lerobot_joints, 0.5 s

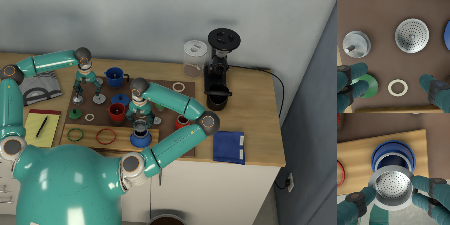R joints 127 86 -69 130 -62 96 -14, 364 -202 154, 1 0 -100, -1 -100 0, 41, tips 0 -29 145, 12 29 147, -12 29 146. L joints 128 51 -82 88 -73 91 -26, 534 75 108, -1 0 -100, -1 -100 0, 60, tips 0 39 146, 12 -38 147, -12 -38 147. Torso joints 380. Base. Camera -676 -410 1551, 62 5 -78, 14 -99 4
{"right_j1.pos": 126.9, "right_j2.pos": 85.5, "right_j3.pos": -69.0, "right_j4.pos": 130.2, "right_j5.pos": -61.9, "right_j6.pos": 95.6, "right_j7.pos": -13.8, "right_grip.pos": 33, "right_thumb_x.pos": 0.0, "right_thumb_y.pos": -29.4, "right_thumb_z.pos": 144.9, "right_index_x.pos": 11.5, "right_index_y.pos": 29.2, "right_index_z.pos": 146.5, "right_middle_x.pos": -11.5, "right_middle_y.pos": 29.2, "right_middle_z.pos": 146.5, "left_j1.pos": 127.7, "left_j2.pos": 51.4, "left_j3.pos": -82.0, "left_j4.pos": 87.9, "left_j5.pos": -72.9, "left_j6.pos": 91.2, "left_j7.pos": -26.2, "left_grip.pos": 47, "left_thumb_x.pos": 0.0, "left_thumb_y.pos": 38.9, "left_thumb_z.pos": 145.5, "left_index_x.pos": 11.5, "left_index_y.pos": -38.3, "left_index_z.pos": 146.9, "left_middle_x.pos": -11.5, "left_middle_y.pos": -37.5, "left_middle_z.pos": 146.7, "t1.pos": 379.8, "forward.pos": 0.0, "left.pos": 0.0, "turn_left.pos": 0.0}

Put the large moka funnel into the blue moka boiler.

{"right_j1.pos": 121.3, "right_j2.pos": 85.2, "right_j3.pos": -71.0, "right_j4.pos": 132.8, "right_j5.pos": -68.2, "right_j6.pos": 91.1, "right_j7.pos": -13.6, "right_grip.pos": 21, "right_thumb_x.pos": 0.0, "right_thumb_y.pos": -21.5, "right_thumb_z.pos": 142.9, "right_index_x.pos": 11.5, "right_index_y.pos": 22.8, "right_index_z.pos": 145.2, "right_middle_x.pos": -11.5, "right_middle_y.pos": 22.4, "right_middle_z.pos": 145.2, "left_j1.pos": 127.7, "left_j2.pos": 51.4, "left_j3.pos": -82.0, "left_j4.pos": 88.0, "left_j5.pos": -72.9, "left_j6.pos": 91.2, "left_j7.pos": -26.2, "left_grip.pos": 48, "left_thumb_x.pos": 0.0, "left_thumb_y.pos": 38.6, "left_thumb_z.pos": 145.5, "left_index_x.pos": 11.5, "left_index_y.pos": -38.3, "left_index_z.pos": 147.0, "left_middle_x.pos": -11.5, "left_middle_y.pos": -37.8, "left_middle_z.pos": 146.8, "t1.pos": 379.9, "forward.pos": 0.0, "left.pos": 0.1, "turn_left.pos": 0.0}
